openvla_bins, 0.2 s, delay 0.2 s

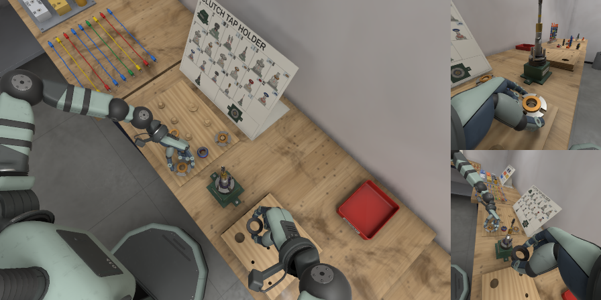R 65 161 557, -42 30 86, 9 -92 37, 17, tips 13 19 104, 13 60 105, 5 38 53, -8 37 47. L -141 55 864, 12 92 36, -99 13 -2, 35, tips 12 -6 104, 12 -71 105, 6 -38 53, -9 -36 47. Base. Camera 847, -3 -38 -93

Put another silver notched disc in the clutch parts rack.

128 128 128 128 128 128 5 128 128 128 128 128 128 128 128 128 128 128 128 128 128 128 128 128 128 67 128 138 129 127 119 129 128 128 128 128 128 128 128 128 128
